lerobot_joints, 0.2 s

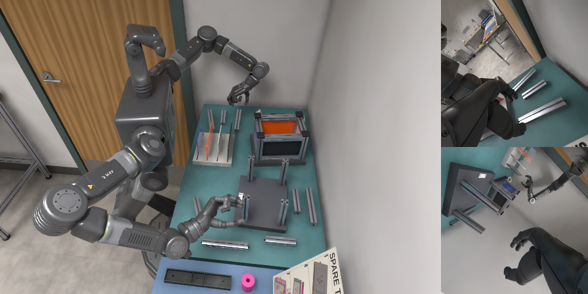R joints 51 126 -93 131 -136 -48 119, 299 -399 1130, 100 -4 0, 4 100 -1, 43, tips 15 17 124, 24 75 125, 6 76 125, -10 40 66, -22 39 59. L joints 109 51 -126 89 -60 101 25, 373 348 997, 2 -3 -100, 100 -9 2, 54, tips 15 -12 124, 23 -80 126, 6 -81 125, -10 -40 66, -21 -39 59. Torso joints 356. Base. Camera 236 -886 1904, 2 71 -70, 100 -5 -3
{"right_j1.pos": 51.3, "right_j2.pos": 126.1, "right_j3.pos": -92.7, "right_j4.pos": 130.5, "right_j5.pos": -136.0, "right_j6.pos": -48.1, "right_j7.pos": 118.8, "right_grip.pos": 45, "right_thumb_x.pos": 15.2, "right_thumb_y.pos": 17.5, "right_thumb_z.pos": 124.3, "right_index_x.pos": 24.1, "right_index_y.pos": 75.4, "right_index_z.pos": 125.3, "right_middle_x.pos": 6.0, "right_middle_y.pos": 76.2, "right_middle_z.pos": 125.5, "right_ring_x.pos": -9.8, "right_ring_y.pos": 40.0, "right_ring_z.pos": 66.3, "right_little_x.pos": -21.6, "right_little_y.pos": 39.2, "right_little_z.pos": 59.1, "left_j1.pos": 109.5, "left_j2.pos": 50.6, "left_j3.pos": -126.4, "left_j4.pos": 89.5, "left_j5.pos": -59.8, "left_j6.pos": 101.0, "left_j7.pos": 25.0, "left_grip.pos": 56, "left_thumb_x.pos": 15.4, "left_thumb_y.pos": -12.1, "left_thumb_z.pos": 124.4, "left_index_x.pos": 23.5, "left_index_y.pos": -80.4, "left_index_z.pos": 125.6, "left_middle_x.pos": 6.5, "left_middle_y.pos": -80.9, "left_middle_z.pos": 125.1, "left_ring_x.pos": -9.7, "left_ring_y.pos": -40.2, "left_ring_z.pos": 65.8, "left_little_x.pos": -21.2, "left_little_y.pos": -38.5, "left_little_z.pos": 59.2, "t1.pos": 355.9, "forward.pos": 0.0, "left.pos": 0.0, "turn_left.pos": 0.0}

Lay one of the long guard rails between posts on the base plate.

{"right_j1.pos": 51.4, "right_j2.pos": 126.0, "right_j3.pos": -92.9, "right_j4.pos": 130.5, "right_j5.pos": -136.0, "right_j6.pos": -48.1, "right_j7.pos": 118.6, "right_grip.pos": 45, "right_thumb_x.pos": 14.5, "right_thumb_y.pos": 17.1, "right_thumb_z.pos": 124.3, "right_index_x.pos": 24.1, "right_index_y.pos": 75.4, "right_index_z.pos": 125.3, "right_middle_x.pos": 6.0, "right_middle_y.pos": 76.2, "right_middle_z.pos": 125.5, "right_ring_x.pos": -9.9, "right_ring_y.pos": 40.0, "right_ring_z.pos": 66.0, "right_little_x.pos": -21.4, "right_little_y.pos": 39.2, "right_little_z.pos": 59.1, "left_j1.pos": 104.2, "left_j2.pos": 48.5, "left_j3.pos": -129.4, "left_j4.pos": 88.6, "left_j5.pos": -64.4, "left_j6.pos": 95.5, "left_j7.pos": 21.1, "left_grip.pos": 55, "left_thumb_x.pos": 15.4, "left_thumb_y.pos": -12.2, "left_thumb_z.pos": 124.4, "left_index_x.pos": 23.9, "left_index_y.pos": -80.4, "left_index_z.pos": 125.6, "left_middle_x.pos": 6.5, "left_middle_y.pos": -80.5, "left_middle_z.pos": 125.1, "left_ring_x.pos": -9.7, "left_ring_y.pos": -40.3, "left_ring_z.pos": 66.0, "left_little_x.pos": -20.8, "left_little_y.pos": -38.6, "left_little_z.pos": 58.9, "t1.pos": 356.5, "forward.pos": 0.0, "left.pos": 0.0, "turn_left.pos": 0.0}
